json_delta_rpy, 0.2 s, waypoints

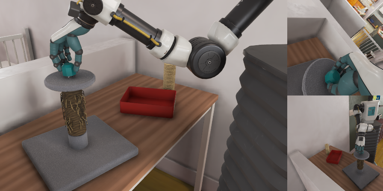R 586 -256 306, -1 0 -100, 94 -35 -1, 31, tips 15 24 124, 21 71 126, 4 70 125, -12 64 121, -28 66 109. Base. Camera 455 419 536, -12 -89 -44, -99 12 1

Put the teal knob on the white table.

{"arm": {"position": {"x": 0.5, "y": -0.5, "z": 1.1}, "rotation": {"roll": 0.2, "pitch": -0.2, "yaw": 24.5}, "grip": 0.16, "thumb": {"thumb_x": 1.1, "thumb_y": 19.1, "thumb_z": -5.1}, "index": {"index_x": -0.4, "index_y": -12.4, "index_z": -3.1}, "middle": {"middle_x": 0.5, "middle_y": -6.0, "middle_z": -2.1}, "ring": {"ring_x": 0.0, "ring_y": -0.1, "ring_z": 0.0}, "little": {"little_x": 0.1, "little_y": -0.2, "little_z": 0.0}}}
